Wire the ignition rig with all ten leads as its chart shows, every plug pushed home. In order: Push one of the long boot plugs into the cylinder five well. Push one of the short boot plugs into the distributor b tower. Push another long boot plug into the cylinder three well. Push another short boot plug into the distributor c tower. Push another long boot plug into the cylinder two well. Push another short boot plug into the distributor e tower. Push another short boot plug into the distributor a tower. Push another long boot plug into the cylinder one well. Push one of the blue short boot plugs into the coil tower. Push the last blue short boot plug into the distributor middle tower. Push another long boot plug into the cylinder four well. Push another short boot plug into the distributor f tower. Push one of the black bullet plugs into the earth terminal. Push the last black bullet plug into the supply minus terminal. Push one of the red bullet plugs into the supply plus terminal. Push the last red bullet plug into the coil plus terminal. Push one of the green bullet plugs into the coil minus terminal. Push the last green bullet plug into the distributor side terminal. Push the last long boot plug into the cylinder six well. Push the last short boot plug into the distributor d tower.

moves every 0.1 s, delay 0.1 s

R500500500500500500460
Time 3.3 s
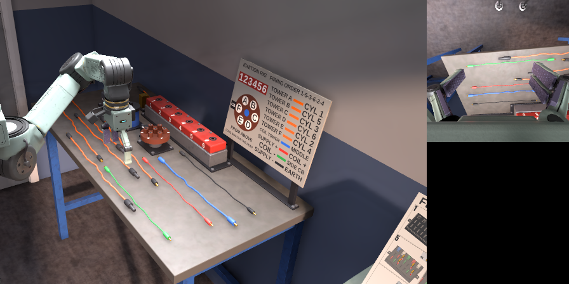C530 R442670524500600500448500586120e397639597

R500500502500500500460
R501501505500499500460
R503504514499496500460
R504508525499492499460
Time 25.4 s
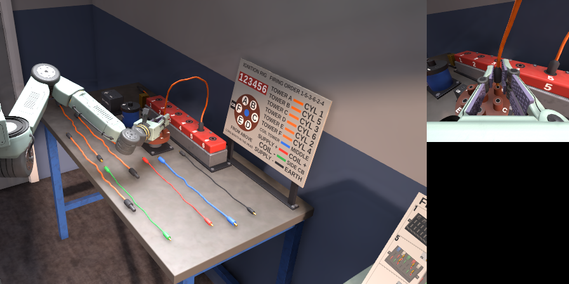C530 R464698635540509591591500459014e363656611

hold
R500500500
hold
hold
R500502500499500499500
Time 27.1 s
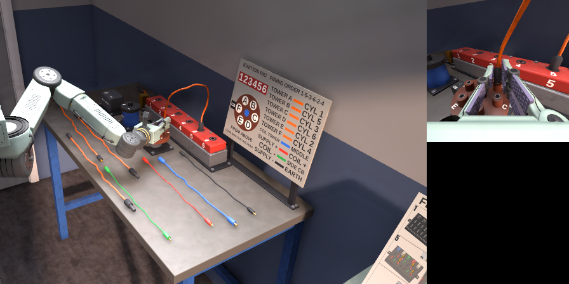C530 R464702636541508591591498459014e364659612

R501515500
R501515500
hold
hold
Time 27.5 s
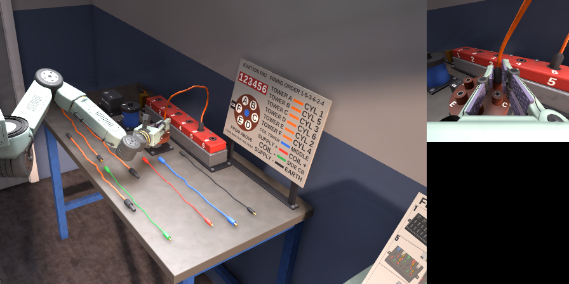C530 R464704636540507591591498460014e365661612

R500507500
R500503500
R500501500
R500499499
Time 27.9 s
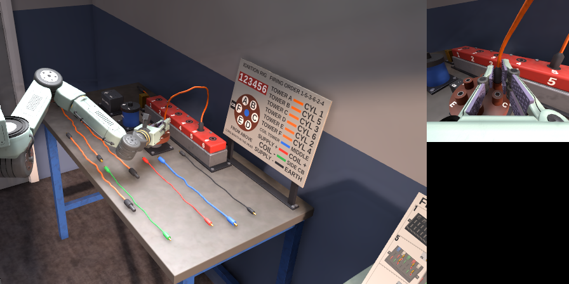C530 R464704636541509591591498459014e364660612

R500498499
hold
hold
R500499499500500500510
R500500499500500500509
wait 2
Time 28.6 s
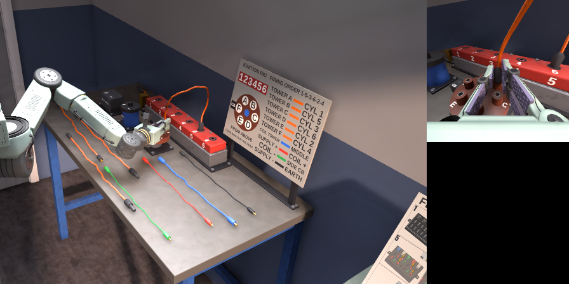C530 R464704636541510591591498459014e364660612

hold
hold
hold
hold
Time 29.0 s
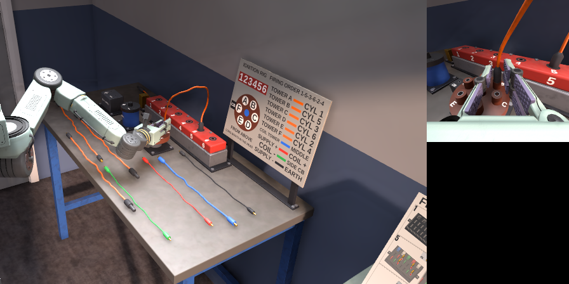C530 R464704636541510591591498459023e364660612

R499497498
R497494495
R493493485
R490494476500501500500
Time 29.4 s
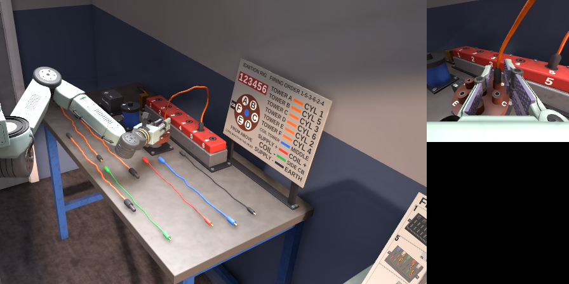C530 R463702633541510591591498459023e363658612

R493493470500507500500
R498493471500515501500
R503495476500522501500e462495496
R507496482501526501500e451499495
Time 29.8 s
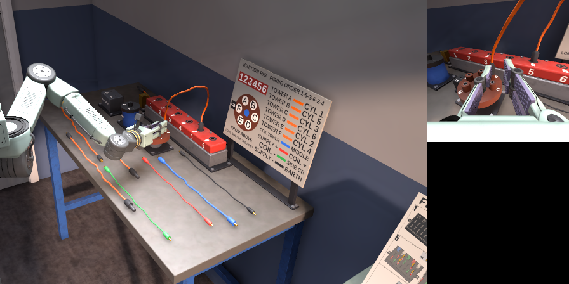C530 R462699621557510582582499443023e355655611

R509497486502527502500e452496491
R511497487504527503500e453500491
R511498487506527504500e458509491
R511498489508526505500e465507491
